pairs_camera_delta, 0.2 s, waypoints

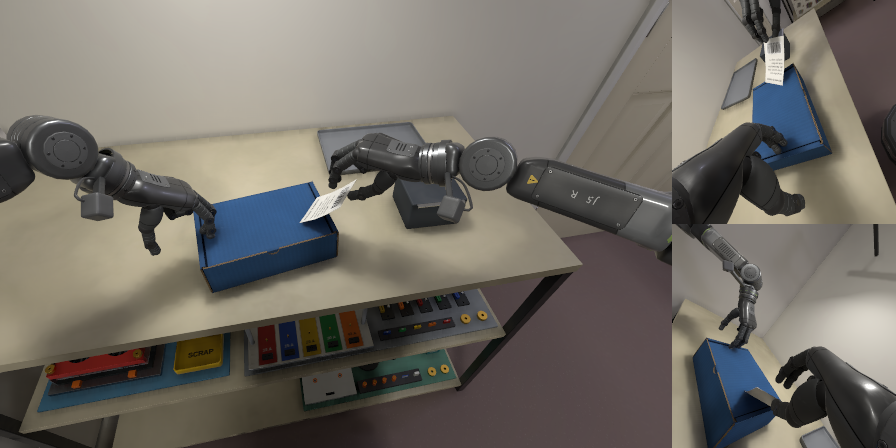R 16 -62 558, -54 39 74, -74 -63 -21, 22, tips 15 29 125, 24 66 126, 6 65 125, -10 41 66, -21 40 59. L -264 25 566, -12 73 67, -80 33 -50, 70, tips 15 -4 124, 24 -92 125, 7 -86 125, -10 -40 66, -21 -39 60. Base. Head -13 42. Camera 526, 2 -69 -73

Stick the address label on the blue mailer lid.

R: position x=-1 y=+0 z=+2 rotation rx=-0.1 ry=+0.0 rz=+0.0 grip=+1 thumb thumb_x=+0 thumb_y=+0 thumb_z=+0 index index_x=+0 index_y=+0 index_z=+0 middle middle_x=+0 middle_y=+0 middle_z=+0 ring ring_x=+0 ring_y=+0 ring_z=+0 little little_x=-1 little_y=+0 little_z=-1 | L: position x=-5 y=+14 z=+9 rotation rx=-2.0 ry=-2.0 rz=+1.6 grip=-1 thumb thumb_x=+0 thumb_y=+0 thumb_z=+0 index index_x=-1 index_y=+4 index_z=+1 middle middle_x=+0 middle_y=-3 middle_z=+0 ring ring_x=-1 ring_y=+0 ring_z=+0 little little_x=+0 little_y=+0 little_z=+0 | base forward=+0 left=+0 turn_left=+0.0
